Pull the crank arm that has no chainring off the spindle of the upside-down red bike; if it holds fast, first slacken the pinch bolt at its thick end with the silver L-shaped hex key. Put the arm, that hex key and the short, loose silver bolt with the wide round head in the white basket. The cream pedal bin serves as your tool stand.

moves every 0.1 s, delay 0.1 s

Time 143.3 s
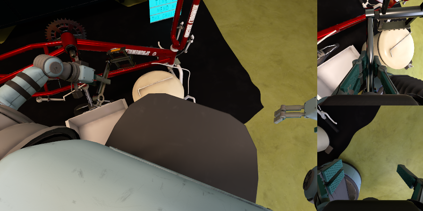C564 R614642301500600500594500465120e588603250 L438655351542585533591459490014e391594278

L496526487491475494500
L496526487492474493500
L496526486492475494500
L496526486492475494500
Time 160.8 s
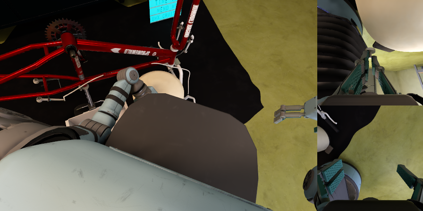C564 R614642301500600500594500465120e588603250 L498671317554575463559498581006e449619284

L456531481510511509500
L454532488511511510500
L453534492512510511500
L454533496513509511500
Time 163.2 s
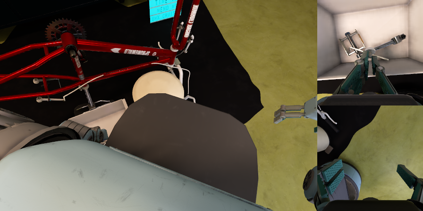C564 R614642301500600500594500465120e588603250 L419731313488597521595505531019e435618283

hold
hold
hold
hold
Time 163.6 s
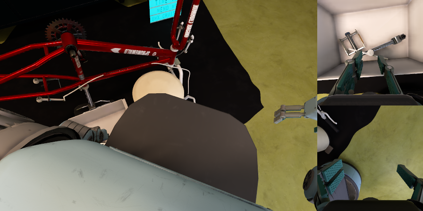C564 R614642301500600500594500465120e588603250 L419731313488597521595505531037e435618283

hold
hold
L499494508495504500510e492501492
L498485517490508500528
L496473524485513500500
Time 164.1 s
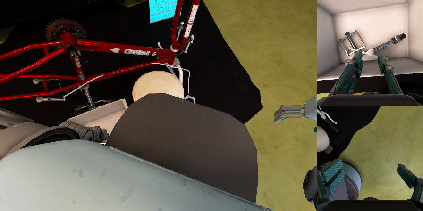C564 R614642301500600500594500465120e588603250 L419729315489598516596506527044e432618281

L496462528481517500532
L497453529480519499500
L497450525481518498525
L498450521484517497500
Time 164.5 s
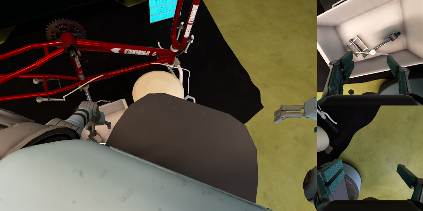C564 R614642301500600500594500465120e588603250 L418715325490599496599511505084e427616284

L498449519485517497522
L498447517485517497500
L498449515487515497514
L499457511489513498500
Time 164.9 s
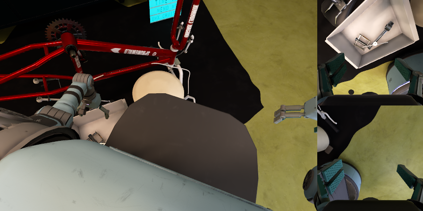C564 R614642301500600500594500465120e588603250 L417693333490597478597506478113e423611292

L499468508491509499500
L499483504495505499500
hold
L500499500
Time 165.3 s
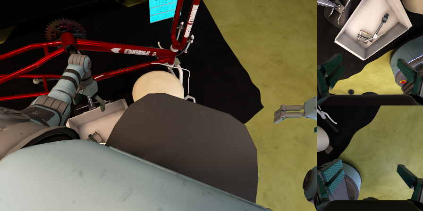C564 R614642301500600500594500465120e588603250 L416679337488594469593501465120e421608297

hold
hold
hold
hold
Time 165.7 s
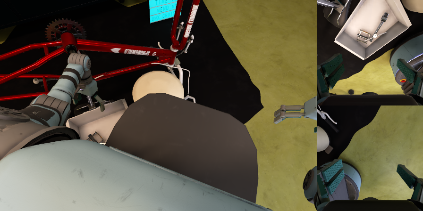C564 R614642301500600500594500465120e588603250 L416679337488594469593500464120e422607297

hold
hold
hold
hold
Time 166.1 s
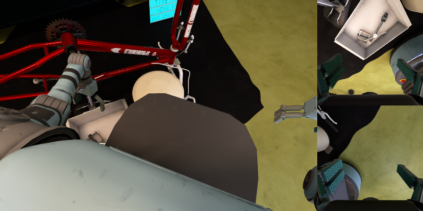C564 R614642301500600500594500465120e588603250 L416679337488594469593500464120e422607297

hold
hold
hold
hold
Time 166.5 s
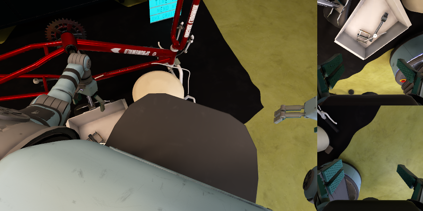C564 R614642301500600500594500465120e588603250 L416679337488594469593500464120e422607297

done
